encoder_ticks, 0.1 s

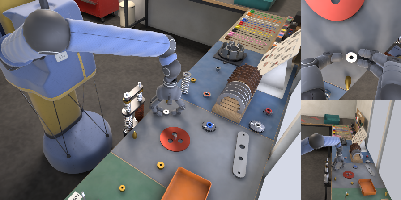R joints 123 13 -120 98 -64 28 -36, 768 22 3, 0 0 -100, -88 -48 0, 39, tips 0 -32 159, 15 29 160, -15 29 160. Torso joints 459. Base. Camera 1088 -664 782, -38 63 -68, 84 54 3
3447,2199,677,3161,1320,2369,1635,39,0,-32,159,15,29,160,-15,29,160,459,0,0,2048

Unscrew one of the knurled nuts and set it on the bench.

3449,2200,678,3161,1318,2372,1634,38,0,-31,159,15,29,160,-15,30,160,459,0,0,2048
